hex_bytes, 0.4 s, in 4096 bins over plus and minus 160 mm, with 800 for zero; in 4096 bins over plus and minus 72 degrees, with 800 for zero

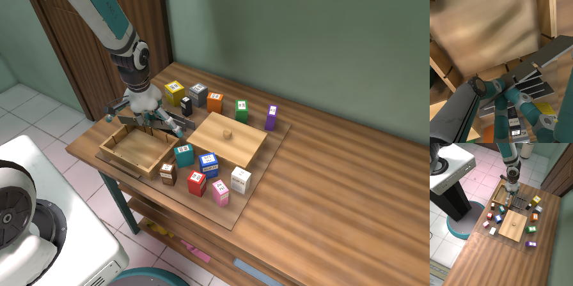R -207 576 610, -3 99 14, 23 -13 96, 1, tips 0 -6 146, 112 -36 129, 6 8 145, -6 8 145, -112 -36 129. Base. Camera 685, 0 75 67, 100 1 0

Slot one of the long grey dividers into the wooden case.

81B7107E57FE7C399FFFF800800800800800800800800800800800800800800800800800800
